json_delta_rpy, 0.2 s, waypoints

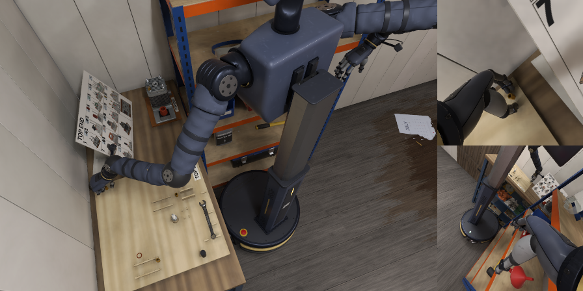R 17 -466 242, 0 0 -100, 13 99 0, 96, tips 15 -12 123, 21 106 124, 4 106 125, -13 107 122, -28 104 102. L 315 690 24, 1 0 -100, -43 -90 0, 30, tips 15 -24 124, 24 -70 125, 6 -69 125, -10 -40 66, -21 -39 60. Base. Camera -430 560 1135, 47 -30 -83, -59 -81 -4

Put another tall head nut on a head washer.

{"right": {"position": {"x": 0.0, "y": -0.2, "z": -0.1}, "thumb": {"thumb_x": 0.0, "thumb_y": 0.1, "thumb_z": 0.0}, "index": {"index_x": 0.0, "index_y": -0.1, "index_z": 0.0}, "middle": {"middle_x": 0.0, "middle_y": -0.1, "middle_z": 0.0}, "ring": {"ring_x": 0.0, "ring_y": -0.1, "ring_z": 0.0}}, "left": {"position": {"x": -0.2, "y": 0.0, "z": 0.1}, "grip": 0.23, "thumb": {"thumb_x": 0.0, "thumb_y": -4.0, "thumb_z": 0.0}, "index": {"index_x": 0.0, "index_y": 5.0, "index_z": 0.0}, "middle": {"middle_x": 0.0, "middle_y": 5.0, "middle_z": 0.0}, "ring": {"ring_x": -0.1, "ring_y": -0.6, "ring_z": -0.4}, "little": {"little_x": 0.2, "little_y": 0.0, "little_z": 0.0}}}
